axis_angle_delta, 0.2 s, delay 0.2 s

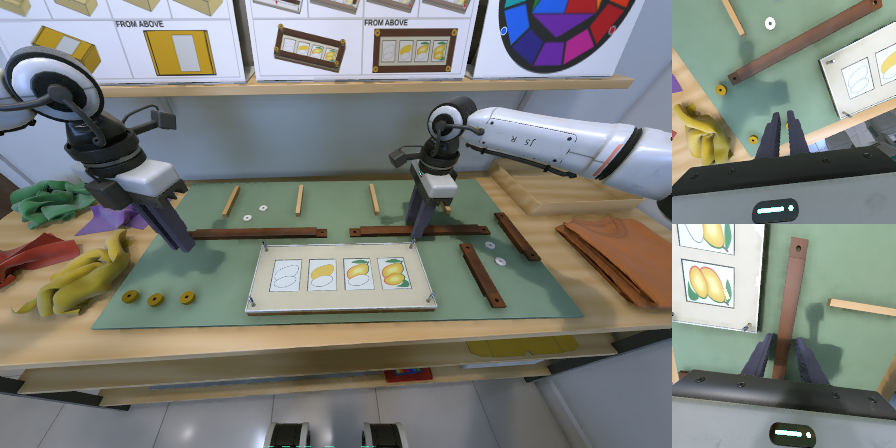R 543 -196 36, 0 0 -100, 100 3 0, 43. L 419 290 117, 0 0 -100, -27 -96 0, 13. Base. Head 0 46. Camera 151 0 443, 70 0 -72, 0 -100 0

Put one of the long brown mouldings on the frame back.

right position: 0.0 0.0 -1.3; rotation: 0.60 -0.80 -0.06 0.1; gripper: 3.6
left position: 0.0 0.0 0.0
base: 0.0 0.0 0.0
